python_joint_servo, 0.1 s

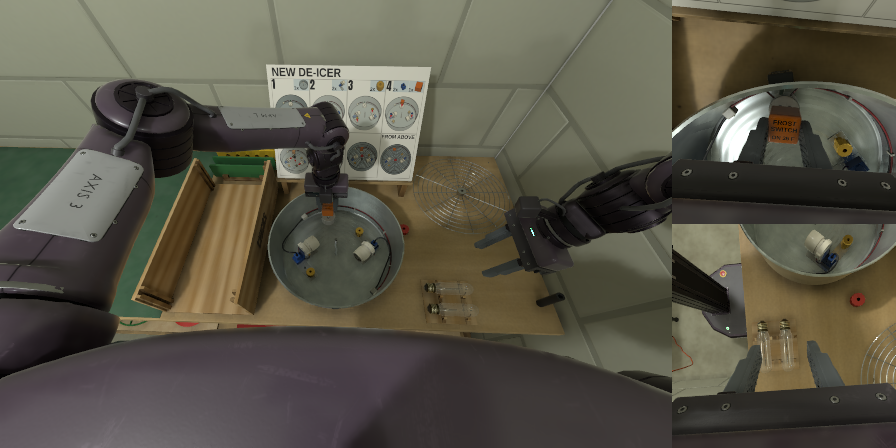R joints 103 95 -102 130 -78 18 -143, 328 -292 226, 0 38 -93, 100 0 0, 50. L joints 90 7 -117 66 -65 10 -29, 544 38 80, 0 0 -100, -1 -100 0, 33. Torso joints 851. Base. Camera 124 -1 686, 51 2 -86, 3 -100 0
right.servo_j([1.799, 1.658, -1.778, 2.267, -1.366, 0.310, -2.493])
right.gripper.move(0.050)
left.servo_j([1.562, 0.116, -2.038, 1.154, -1.131, 0.173, -0.498])
left.gripper.move(0.033)
torso.move(0.851)
base.move(0.000, 0.000, 0.000)

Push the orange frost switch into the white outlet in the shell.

right.servo_j([1.799, 1.658, -1.778, 2.265, -1.366, 0.311, -2.494])
left.servo_j([1.561, 0.112, -2.039, 1.147, -1.131, 0.175, -0.500])
left.gripper.move(0.000)
